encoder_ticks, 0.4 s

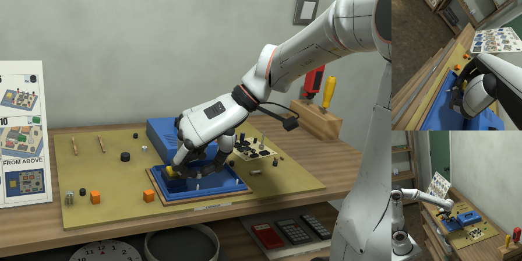R joints 24 -2 121 21 78 -150, 492 -38 873, 23 -4 -97, 18 98 0, 0, tips 25 52 154, 26 80 157, 9 64 89, -14 61 80, -31 60 72. Torso joints 346. Base. Camera -108 389 1310, 75 -52 -41, -53 -84 9
2318,2020,3421,2289,2940,345,0,25,52,154,26,80,157,9,64,89,-14,61,80,-31,60,72,346,0,0,2048

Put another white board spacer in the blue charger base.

2315,2032,3422,2282,2935,349,0,25,56,152,27,75,155,9,64,89,-14,61,80,-31,60,72,346,0,0,2048
